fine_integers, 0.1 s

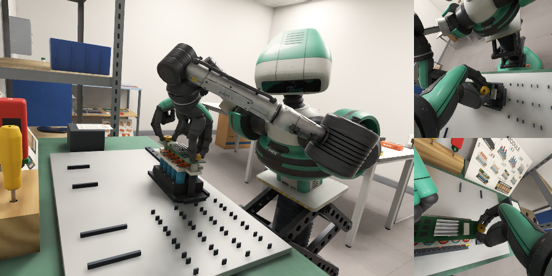R 511 -83 126, 0 0 -100, 89 -45 0, 18, tips 16 30 124, 24 62 126, 7 63 125, -10 42 56, -22 42 51. L 511 83 128, 0 -1 -100, 82 57 0, 18, tips 15 -30 124, 24 -62 125, 6 -64 125, -10 -43 56, -22 -42 51. Base. Camera 821 587 313, -54 -81 -24, -84 52 13
51050,-8276,12642,26748,16392,11,1794,1557,2991,12416,2417,6224,12564,660,6346,12506,-983,4199,5621,-2199,4236,5091,51090,8342,12838,14493,27822,-80,1831,1501,-2974,12433,2352,-6218,12501,611,-6393,12527,-1020,-4295,5601,-2184,-4185,5069,0,0,0

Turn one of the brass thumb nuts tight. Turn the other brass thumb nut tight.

51055,-8305,12698,26678,16511,9,288,1674,4007,12161,2298,5688,12376,627,5865,12272,-987,4258,5616,-2133,4156,5152,51051,8277,12952,14375,27886,-82,315,1428,-3757,12214,2367,-5877,12431,608,-6058,12412,-1034,-4322,5595,-2142,-4186,5057,1,-1,2
